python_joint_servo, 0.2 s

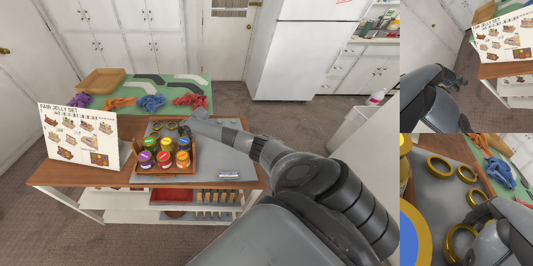R joints 31 42 -37 69 47 -42 10, 676 -331 29, -1 -1 -100, 98 20 -1, 62, tips 17 8 124, 27 86 125, 6 86 124, -13 40 64. L joints -3 65 43 133 77 -103 25, 416 421 445, 0 0 -100, -100 0 0, 96, tips 17 13 122, 29 -106 123, 6 -107 125, -18 -107 121. Torso joints 737. Base. Head -35 46. Camera 116 -46 693, 57 -40 -72, -57 -82 0
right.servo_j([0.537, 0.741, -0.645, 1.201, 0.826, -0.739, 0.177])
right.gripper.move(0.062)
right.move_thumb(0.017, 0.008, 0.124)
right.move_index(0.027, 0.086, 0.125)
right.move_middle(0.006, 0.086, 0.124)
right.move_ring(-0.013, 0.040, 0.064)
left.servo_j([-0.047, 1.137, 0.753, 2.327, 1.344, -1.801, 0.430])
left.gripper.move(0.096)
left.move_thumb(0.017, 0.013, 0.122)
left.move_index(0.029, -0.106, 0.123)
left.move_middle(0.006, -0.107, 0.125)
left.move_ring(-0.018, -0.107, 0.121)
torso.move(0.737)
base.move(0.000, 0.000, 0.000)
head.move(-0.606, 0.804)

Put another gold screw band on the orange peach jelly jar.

right.servo_j([0.536, 0.743, -0.644, 1.205, 0.826, -0.742, 0.178])
right.gripper.move(0.047)
right.move_thumb(0.019, 0.036, 0.120)
right.move_index(0.026, 0.071, 0.124)
right.move_middle(0.006, 0.072, 0.122)
right.move_ring(-0.013, 0.040, 0.061)
head.move(-0.605, 0.803)
